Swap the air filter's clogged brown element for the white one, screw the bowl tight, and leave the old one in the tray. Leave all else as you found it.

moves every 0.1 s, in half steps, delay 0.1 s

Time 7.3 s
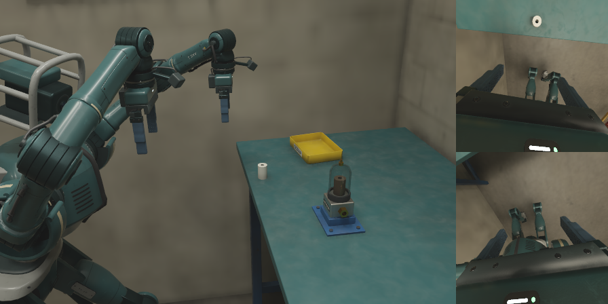C525 R449596476500600500496500400110e420576416 L492613563500600501497501400110e439592602

hold
R500496500 L500496500
R500486500e500486500 L500484500e500486500
R500470500e499468498 L500470500e501470502
R498458501e500458500 L500458500e500458500
R500450500e499456504 L500450500e499454496
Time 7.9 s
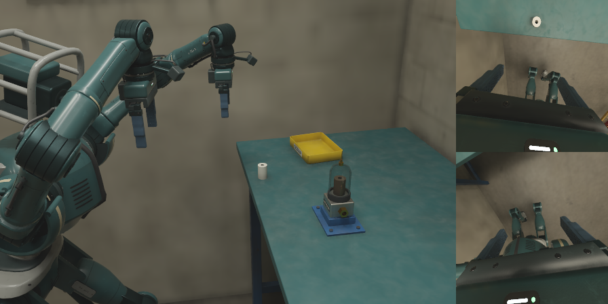C525 R449591476499600500496500400110e420573416 L492608563500600501496501400110e439588602

R500450500e499456504 L500450500e499456496
R500456500e501458502 L500456500e500458500
R500458500e500458500 L500460500e500458500
R500458500e500458500 L500460500e500458500
R500462500e500460500 L500460500e500460500
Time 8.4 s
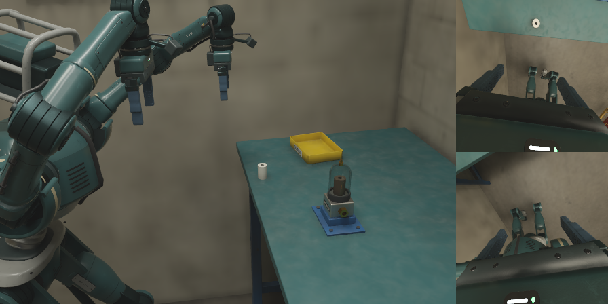C525 R449578476499600500496500400110e420561417 L492595563500600501497501400110e439576602

R500462500e500460500 L500460500e500460500
R500460500e500460500 L500462500e500460500
R500460500e500460500 L500462500e500462500
R500462500e502462499 L500462500e501462502
R500472500e503464495 L500470500e500464506
